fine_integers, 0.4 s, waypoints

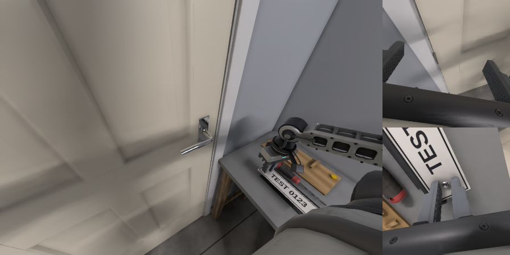R 265 -446 875, 0 0 -100, 18 98 0, 15. L 222 445 1326, 83 -15 -54, -34 -90 -28, 110. Base. Head -26 41. Camera 116 -37 1365, 68 -33 -66, -44 -90 0
26454,-44552,87459,-2764,-31278,48,1475,22175,44539,132634,-25998,6843,-14645,11000,0,0,0,-4510,7197

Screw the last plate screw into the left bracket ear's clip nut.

26453,-44553,87460,-2782,-31285,36,0,22174,44538,132631,-25998,6844,-14645,11000,0,3,0,-4487,7189
